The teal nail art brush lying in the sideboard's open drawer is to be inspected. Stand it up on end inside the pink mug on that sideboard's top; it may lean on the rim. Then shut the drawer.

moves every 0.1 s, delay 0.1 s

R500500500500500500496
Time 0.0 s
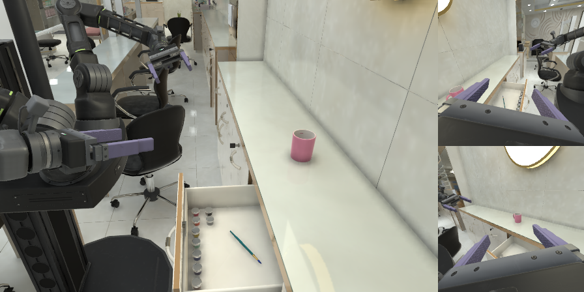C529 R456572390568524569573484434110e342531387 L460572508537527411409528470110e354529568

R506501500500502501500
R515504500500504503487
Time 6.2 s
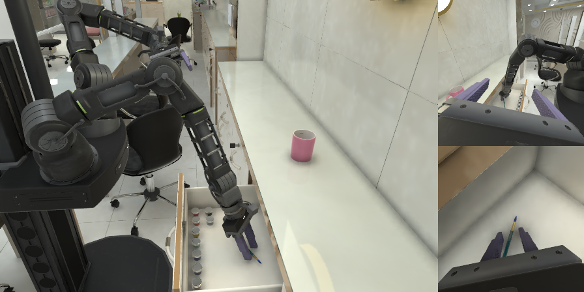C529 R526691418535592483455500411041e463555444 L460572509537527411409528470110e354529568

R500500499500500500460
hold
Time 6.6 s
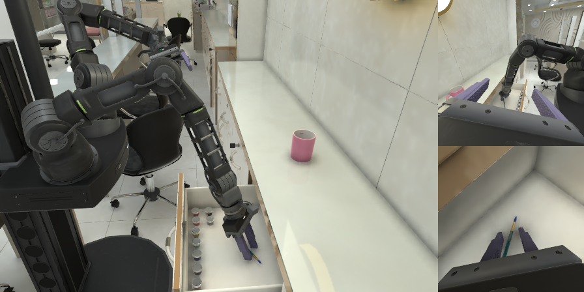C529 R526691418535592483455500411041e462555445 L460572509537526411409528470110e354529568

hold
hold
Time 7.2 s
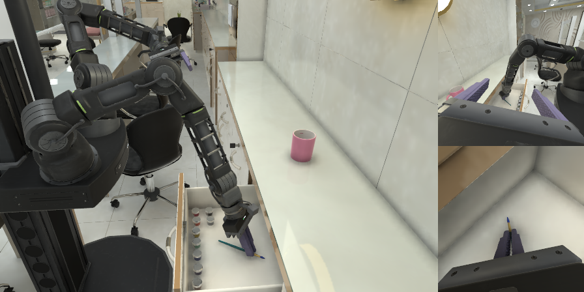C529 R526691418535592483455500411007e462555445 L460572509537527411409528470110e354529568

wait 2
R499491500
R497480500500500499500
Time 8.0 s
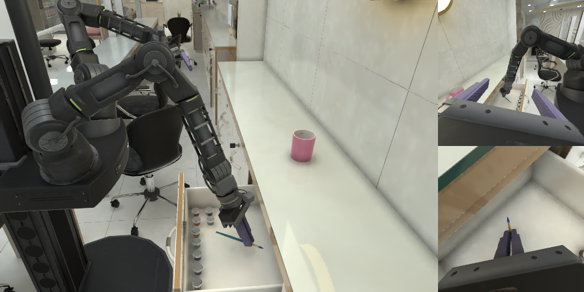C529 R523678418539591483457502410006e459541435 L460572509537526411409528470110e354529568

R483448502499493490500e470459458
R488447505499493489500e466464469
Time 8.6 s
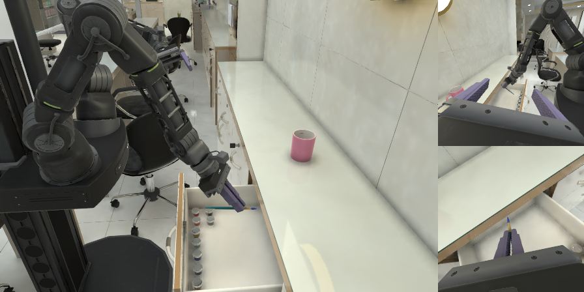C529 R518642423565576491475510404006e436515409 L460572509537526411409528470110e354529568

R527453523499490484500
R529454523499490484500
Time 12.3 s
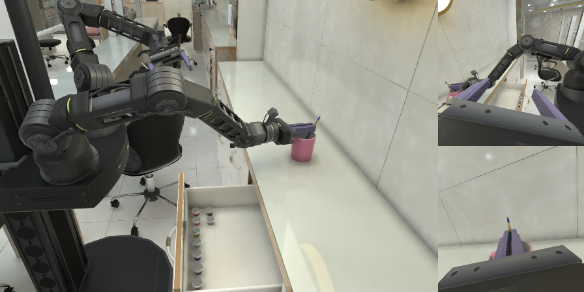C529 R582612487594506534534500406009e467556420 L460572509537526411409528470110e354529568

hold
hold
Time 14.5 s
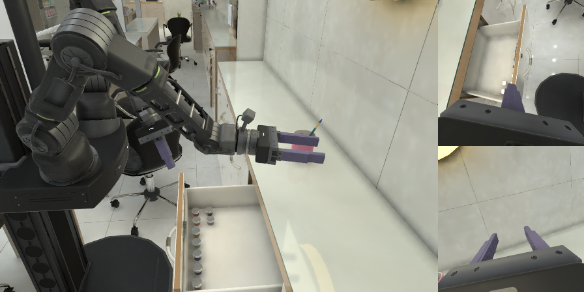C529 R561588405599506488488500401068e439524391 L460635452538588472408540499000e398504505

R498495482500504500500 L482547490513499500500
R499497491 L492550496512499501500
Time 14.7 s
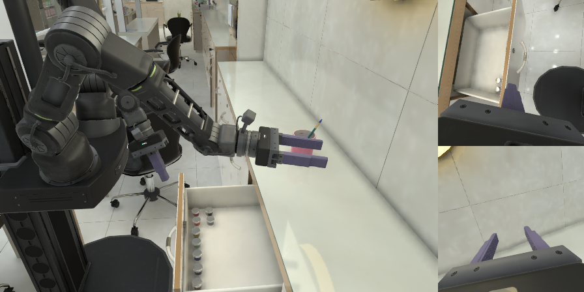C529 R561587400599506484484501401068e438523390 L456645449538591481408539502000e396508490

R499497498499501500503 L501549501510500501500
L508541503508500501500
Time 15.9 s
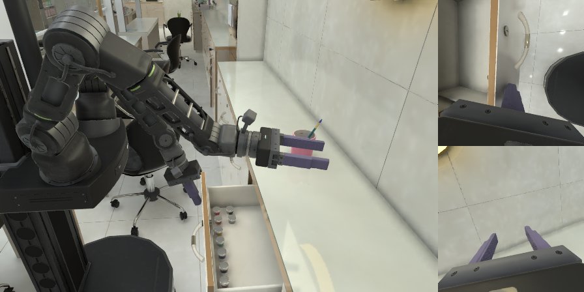C529 R561587398598506483483500402071e437523390 L488668452536593497407536508000e411538458

L554497506
L553497506
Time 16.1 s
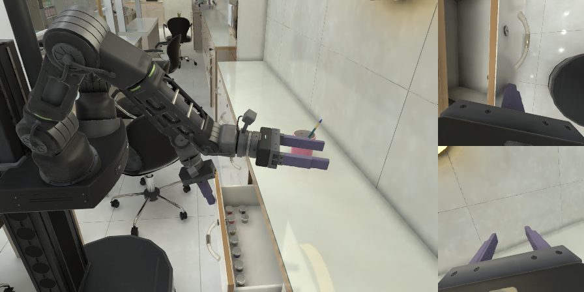C529 R561587398598506483483500402071e437523390 L497668453536593497407536508000e414540458

L552497505
L545497505
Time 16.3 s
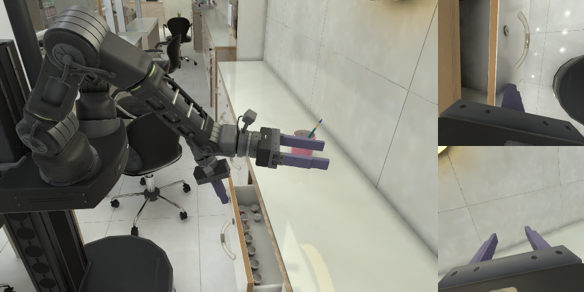C529 R561587398598506483483500402071e437523390 L508668454536593497407536508000e420546458

L538498504
L528498503
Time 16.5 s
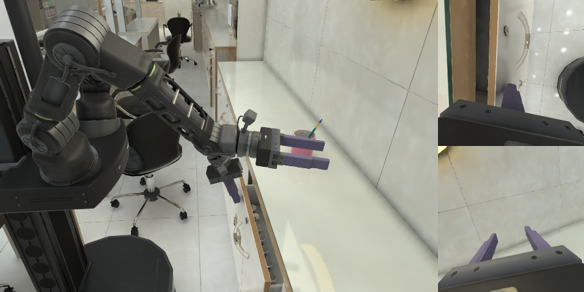C529 R561587398598506483483500402071e437522390 L518668455536593497407536508000e426551459

L519498502
L509498501
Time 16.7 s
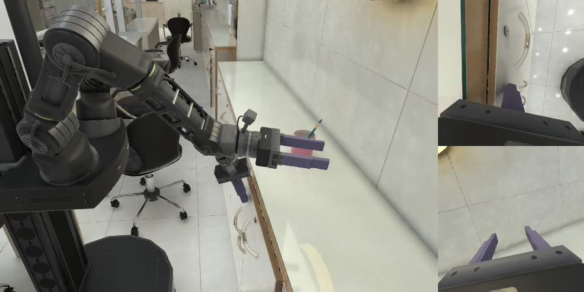C529 R561587398598506483483500402071e437522390 L524668455536593497407536508000e430555460

L504498501
L502498501
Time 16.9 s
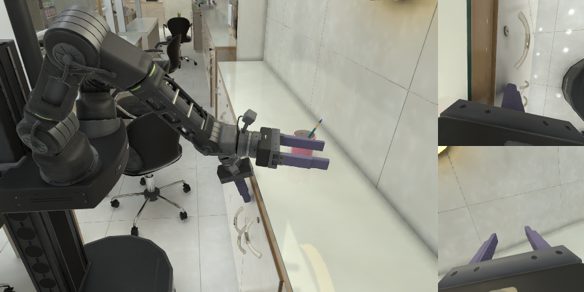C529 R561587398598506483483500402071e437522390 L525668455536593497407536508000e431555460

L502498501
L502498501
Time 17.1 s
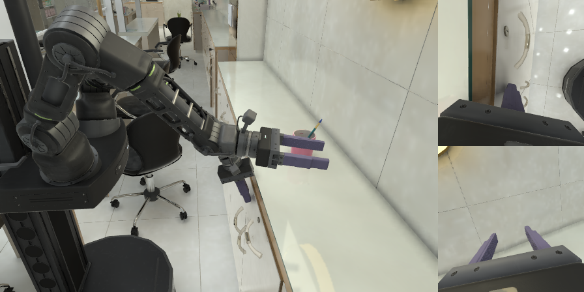C529 R561586398598506483483500402071e437522390 L526668455537593497407537508000e431556460

L502498501
L502498501
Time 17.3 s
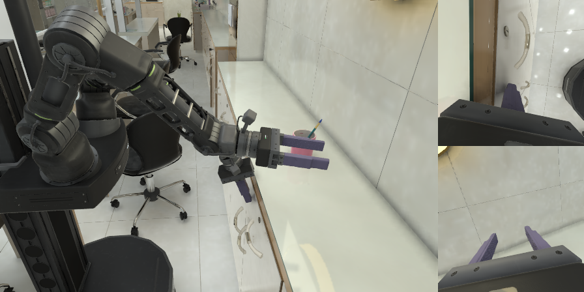C529 R561586398598506483483500402071e437522390 L526668455537593497407537508000e431556460

hold
L501498501
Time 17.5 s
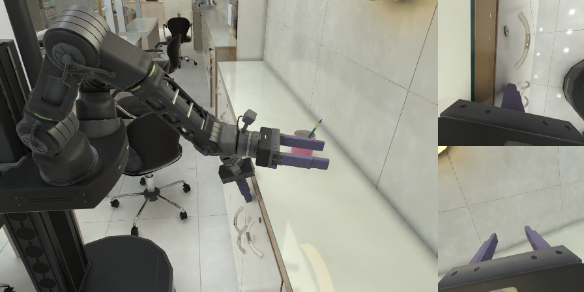C529 R561587398598506483483500402071e437522390 L526668455537593497407537508000e431556460

L501498501
L502498501
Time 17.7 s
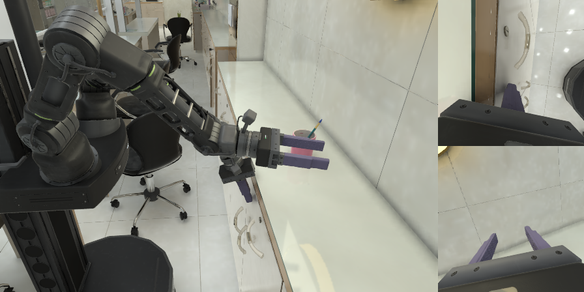C529 R561587398598506483483500402071e437522390 L527668455537593497407537508000e432556461

hold
L502498501
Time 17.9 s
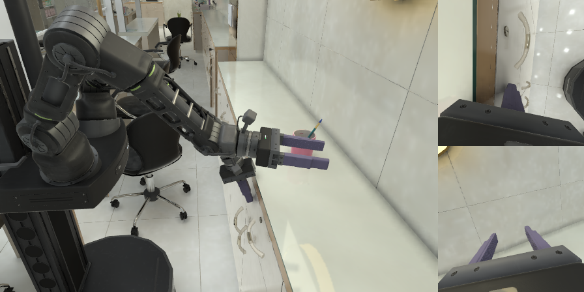C529 R561587398598506483483500402071e437522390 L527668455537593497407537508000e432557461

hold
hold
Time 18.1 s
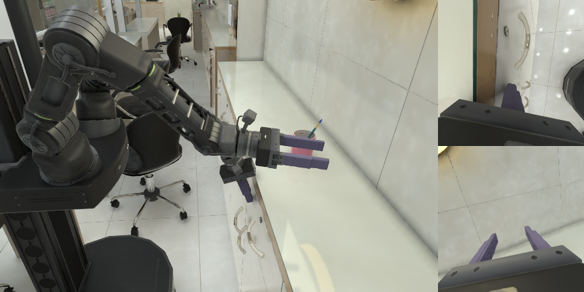C529 R561586398598506483483500402071e437522390 L527668455536593497407536508000e432557461

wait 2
R499499502
R499499503e501499504
hold
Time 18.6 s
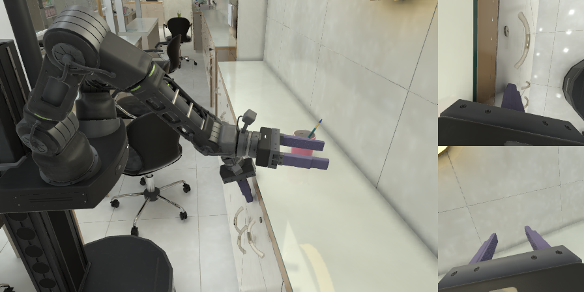C529 R561587398598506483483500402071e437523390 L527668455536593497407536508000e432557461

hold
hold
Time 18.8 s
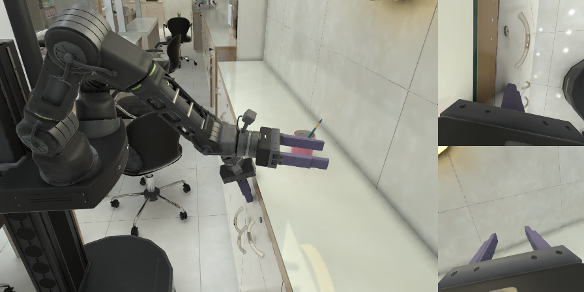C529 R561587399598506483483500401071e437522391 L527668455536593497407536508000e432557461

L495496500
L487493499500500499510
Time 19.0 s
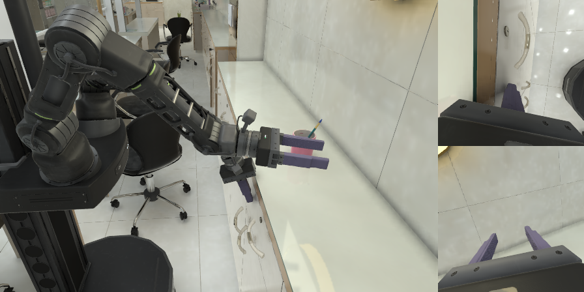C529 R561587399598506483483500402071e437522391 L527668455536593497407537508000e431556461

R498498501 L476488498
L471481498500500499539
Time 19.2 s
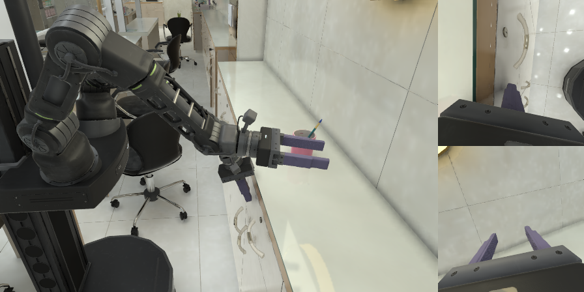C529 R561587399598506483483500402071e437522391 L525666455537593497407537508000e430554460

L472473498
L476468499500500500540e473477496
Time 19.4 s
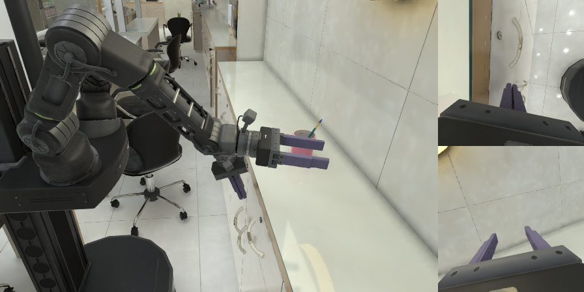C529 R561586399598506483483500402071e437522391 L519662454538593497408538508007e425548459

L481469500500500501540
L486474500500500501540
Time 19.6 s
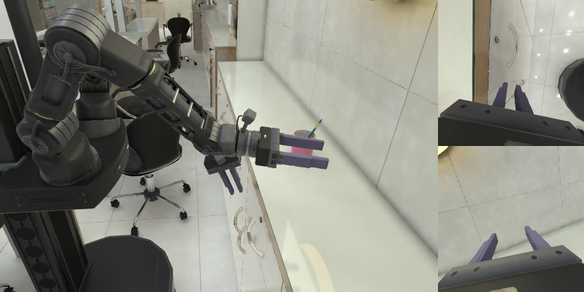C529 R561586399598506483483500402071e437522391 L514655454538592496408538508025e419543459

L490481500501500501536
L493487500
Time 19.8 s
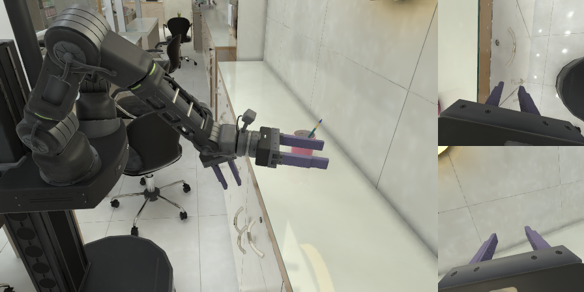C529 R561586399598506483483500402071e437522391 L511650454538593496408538508043e415539459

L496493500
hold
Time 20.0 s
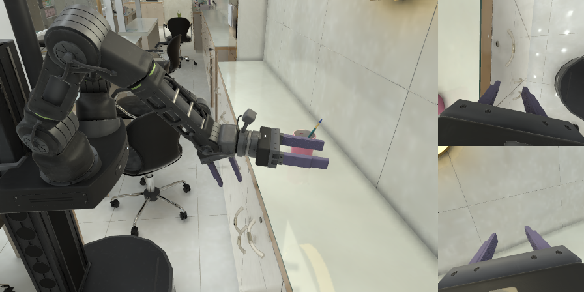C529 R561587399598506483483500402071e437522391 L509647454537593497408537508061e413538459

L499499501
hold
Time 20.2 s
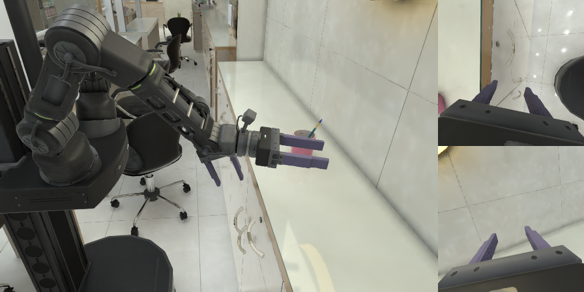C529 R561587399598506483483500402071e437522391 L509646454537593497408537508070e412537459

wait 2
L499499501
L498498501
hold
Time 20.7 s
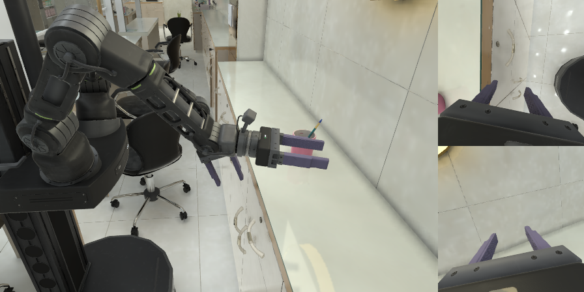C529 R561586399598506483483500402071e437522391 L509646454537593497408537508070e412537459

hold
hold
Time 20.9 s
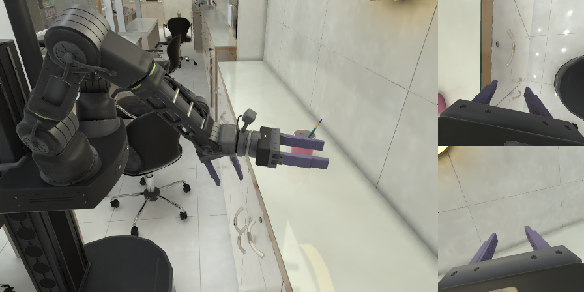C529 R561586399598506483483500402071e437522391 L509646454537593497408537508070e412537459

hold
hold
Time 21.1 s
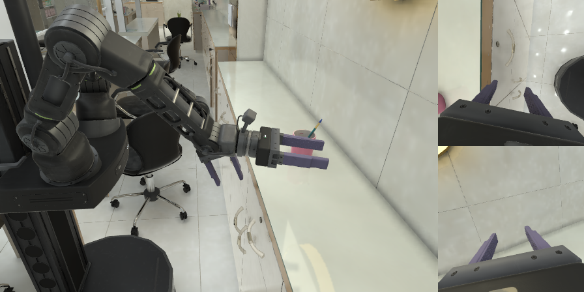C529 R561586399598506483483500402071e437522391 L509646454537593497408537508070e412537459

hold
hold
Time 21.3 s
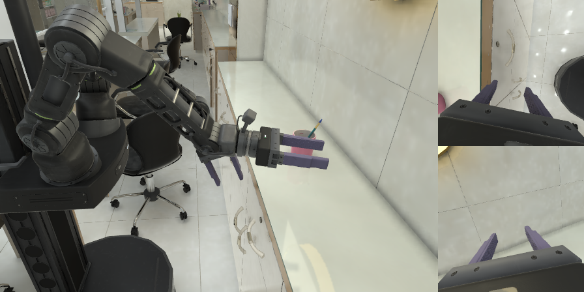C529 R561586399598506483483500402071e437522391 L509646454537593497408537508070e412537459

hold
hold
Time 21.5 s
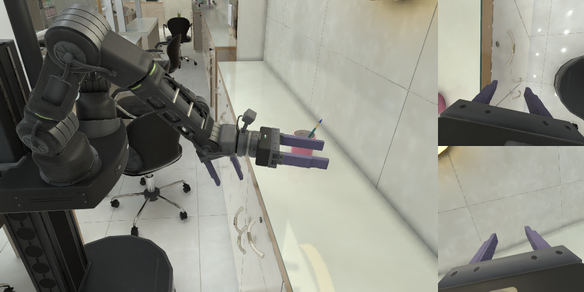C529 R561586399598506483483500402071e437522391 L509646454537593497408537508070e412537459

done
